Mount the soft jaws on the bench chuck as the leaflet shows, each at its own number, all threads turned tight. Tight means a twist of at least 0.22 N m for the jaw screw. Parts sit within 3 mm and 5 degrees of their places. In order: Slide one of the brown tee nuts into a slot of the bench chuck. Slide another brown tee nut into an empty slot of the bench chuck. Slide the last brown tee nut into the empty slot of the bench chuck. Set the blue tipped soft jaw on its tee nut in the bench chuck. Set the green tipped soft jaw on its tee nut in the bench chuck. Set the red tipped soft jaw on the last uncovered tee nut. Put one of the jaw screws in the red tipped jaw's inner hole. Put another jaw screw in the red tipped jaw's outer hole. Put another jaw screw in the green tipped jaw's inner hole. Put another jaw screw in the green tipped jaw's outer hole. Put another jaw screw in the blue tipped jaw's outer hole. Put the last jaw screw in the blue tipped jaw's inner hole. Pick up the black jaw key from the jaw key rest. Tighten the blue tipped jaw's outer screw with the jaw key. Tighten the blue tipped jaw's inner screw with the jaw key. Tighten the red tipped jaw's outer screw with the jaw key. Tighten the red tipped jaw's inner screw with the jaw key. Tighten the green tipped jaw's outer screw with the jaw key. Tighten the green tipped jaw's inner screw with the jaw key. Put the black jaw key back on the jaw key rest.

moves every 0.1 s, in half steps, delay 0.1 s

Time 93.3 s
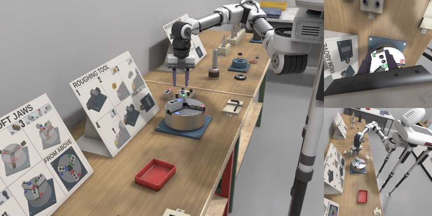C526 R520634592500600500600500494040e597567637

R476544612500528500500
R476550610502528500500
R474550609502528500500e501538510
R474548607502526500500
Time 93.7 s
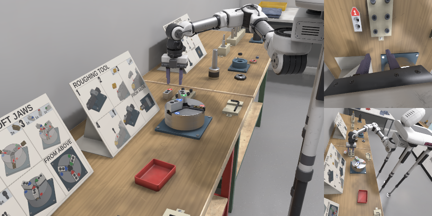C526 R515643616500600499596500473044e601572640

R477548606500524500500
R480550584502518500500
R489552551502510500500
R495540521
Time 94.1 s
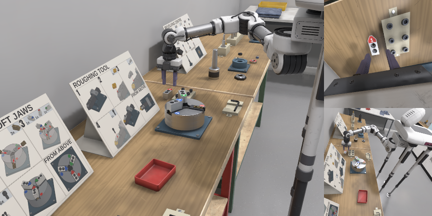C526 R510653637500600499590499457044e599580641

R497518508
hold
hold
hold
hold
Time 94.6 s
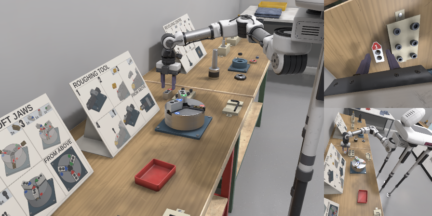C526 R509658640500600500590500456044e598583641

R498514498500500500497
R498526498
R498532498
R498528498
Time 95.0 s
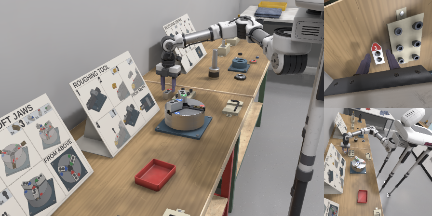C526 R509662640500600500590500456044e597585641

R498518498500498500500
hold
hold
R500498500500500500460
